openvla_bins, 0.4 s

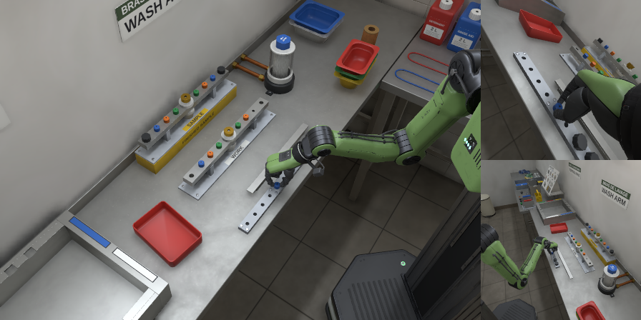R 112 71 1411, -1 62 79, -100 -8 5, 5, tips 15 32 124, 16 61 126, 7 44 72, -10 40 63. Base. Camera 1183, 1 -62 -79

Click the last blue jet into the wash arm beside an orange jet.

124 100 117 128 139 142 0 127 129 128 128 127 128 128 128 125 128 128 125 128 128 128
